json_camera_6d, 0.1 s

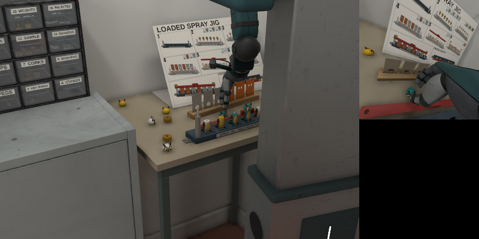R 148 -53 1302, -16 93 35, 6 -34 94, 27, tips 15 26 124, 24 68 125, 6 68 125. Base. Camera 551, -2 -91 -42
{"arm": {"position": [0.148, -0.053, 1.302], "rotation": [-0.986, -0.168, 0.001, 0.059, -0.340, 0.939], "gripper": 0.027, "thumb": [0.015, 0.026, 0.124], "index": [0.024, 0.068, 0.125], "middle": [0.006, 0.068, 0.125]}, "base": [0.000, 0.000, 0.000]}

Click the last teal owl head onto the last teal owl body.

{"arm": {"position": [0.145, -0.052, 1.306], "rotation": [-0.983, -0.182, 0.007, 0.070, -0.342, 0.937], "gripper": 0.027, "thumb": [0.015, 0.025, 0.124], "index": [0.024, 0.068, 0.126], "middle": [0.006, 0.068, 0.125]}, "base": [0.000, 0.000, 0.000]}
